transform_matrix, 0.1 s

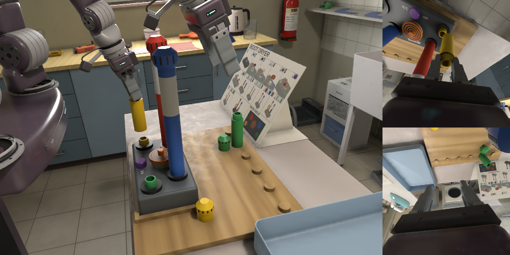R 513 -154 383, 37 3 -93, -7 100 1, 66. L 335 126 246, 25 6 -97, -21 98 1, 29. Base. Camera 333 -693 538, 17 87 -46, 97 -23 -7
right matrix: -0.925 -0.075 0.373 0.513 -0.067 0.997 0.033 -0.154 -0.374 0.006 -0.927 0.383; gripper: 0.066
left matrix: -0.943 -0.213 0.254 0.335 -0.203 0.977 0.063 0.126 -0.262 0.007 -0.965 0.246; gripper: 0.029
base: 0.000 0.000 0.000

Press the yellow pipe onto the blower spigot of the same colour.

right matrix: -0.925 -0.075 0.373 0.515 -0.067 0.997 0.034 -0.154 -0.375 0.006 -0.927 0.382
left matrix: -0.942 -0.221 0.253 0.338 -0.215 0.975 0.053 0.106 -0.259 -0.004 -0.966 0.242; gripper: 0.018
